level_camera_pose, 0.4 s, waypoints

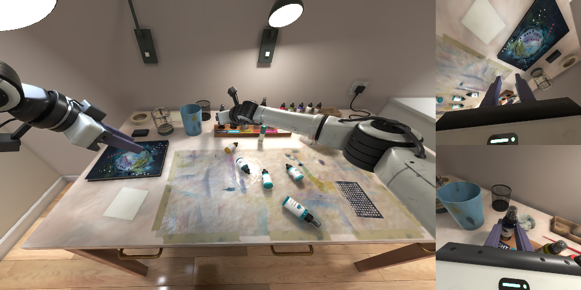R 19 376 621, -31 54 78, 92 -1 38, 32. L -251 286 320, 23 85 48, -76 -15 63, 40. Base. Head -2 42. Camera 458, 0 67 74, 100 0 0
R505594405469554578592499538032 L437572330523585548424485563040 B500500500 E500500

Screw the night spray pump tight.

R505595405469554578592499538025
